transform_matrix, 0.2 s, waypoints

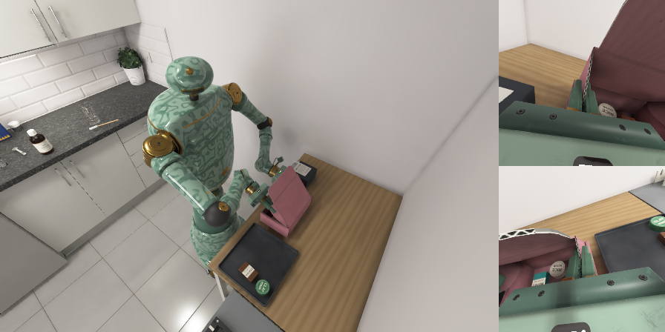R 449 -68 139, 90 -16 -40, -20 -98 -5, 3. L 486 135 117, 99 -9 -14, -8 -100 6, 4. Base. Camera 633 -616 1003, -34 61 -71, 87 48 -1
right matrix: 0.384 -0.199 0.902 0.449 -0.124 -0.979 -0.163 -0.068 0.915 -0.049 -0.400 0.139; gripper: 0.003
left matrix: 0.148 -0.081 0.986 0.486 0.043 -0.995 -0.088 0.135 0.988 0.056 -0.144 0.117; gripper: 0.004
base: 0.000 0.000 0.000

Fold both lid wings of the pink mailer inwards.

right matrix: 0.390 -0.191 0.901 0.450 -0.114 -0.981 -0.158 -0.066 0.914 -0.041 -0.404 0.136; gripper: 0.043
left matrix: 0.152 -0.103 0.983 0.485 0.034 -0.993 -0.109 0.130 0.988 0.050 -0.147 0.117
